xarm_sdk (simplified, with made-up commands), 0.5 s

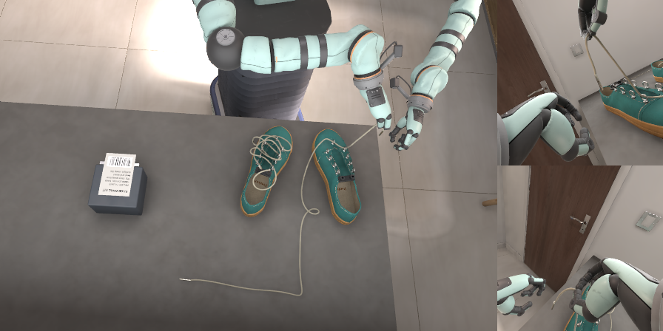R 552 113 205, 8 37 -92, 99 -10 5, 0, tips 15 33 91, 16 43 92, 5 38 53. L 572 187 79, 32 -51 -80, -87 19 -47, 7, tips 15 -25 90, 15 -54 92, 6 -36 62. Base. Camera 917 -356 1014, -36 14 -92, 23 97 6
right.set_servo_cartesian([551.9, 113.0, 205.4, 177.1, -22.3, 85.3])
right.set_gripper_position(0)
right.move_thumb(14.6, 32.7, 91.1)
right.move_index(15.9, 43.4, 92.3)
right.move_middle(5.4, 38.1, 52.8)
left.set_servo_cartesian([571.7, 187.5, 79.1, -149.7, -22.6, -114.8])
left.set_gripper_position(78)
left.move_thumb(14.7, -25.0, 90.4)
left.move_index(15.0, -53.5, 91.7)
left.move_middle(5.6, -36.4, 62.3)
base.move(0.0, 0.0, 0.0)

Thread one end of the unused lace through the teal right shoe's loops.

right.set_servo_cartesian([551.8, 113.0, 205.3, 177.0, -22.3, 85.3])
right.set_gripper_position(4)
right.move_thumb(15.4, 40.7, 86.8)
right.move_index(17.6, 34.9, 86.9)
right.move_middle(5.4, 37.8, 53.0)
left.set_servo_cartesian([567.5, 183.9, 90.0, -146.2, -43.8, -117.3])
left.set_gripper_position(82)
left.move_thumb(14.8, -25.1, 90.4)
left.move_index(15.0, -53.6, 91.7)
left.move_middle(5.6, -36.5, 61.8)
